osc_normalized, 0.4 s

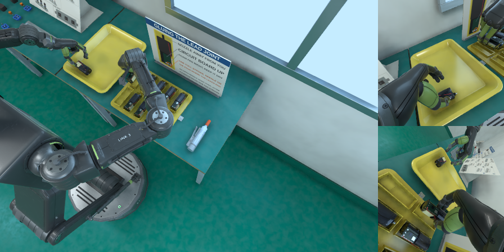R 529 -9 892, 28 -6 -96, -7 99 -9, 27, tips 15 24 124, 24 66 126, 6 66 125, -10 42 56, -22 42 51. L 435 252 893, -10 -36 -93, -99 10 7, 48, tips 15 -15 124, 24 -78 125, 6 -78 125, -10 -41 66, -21 -39 59. Base. Camera 145 -580 1797, 30 20 -93, 55 -84 0

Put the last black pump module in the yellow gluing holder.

[0.068, -0.033, -0.136, 0.125, 0.114, -0.117, 0.75, 0.000, 0.000, 0.000, 0.000, 0.000, 0.000, 0.000, 0.000, 0.000, 0.000, 0.000, 0.000, 0.000, 0.000, 0.000, -0.048, 0.081, -0.165, -0.081, -0.072, 0.067, -0.01, 0.000, 0.000, 0.000, 0.000, 0.000, 0.000, 0.000, 0.000, 0.000, 0.000, 0.000, 0.000, 0.000, 0.000, 0.000, 0.000, 0.000, 0.000]
